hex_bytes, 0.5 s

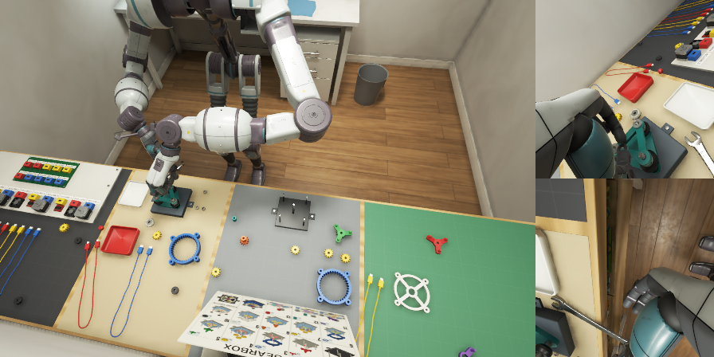R -462 982 685, 79 6 -61, -5 100 3, 84, tips 21 6 153, 30 110 154, 6 110 155. L -406 887 509, 1 100 0, 48 -1 88, 5, tips 24 -38 133, 27 -72 136, 9 -55 79. Base. Camera 984, -4 85 52, 100 4 0

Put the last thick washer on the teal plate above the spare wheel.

8008008008008008004A48008008008008008008008008008C68828447FC80D6B1FFF800800800800800800800800800800800800
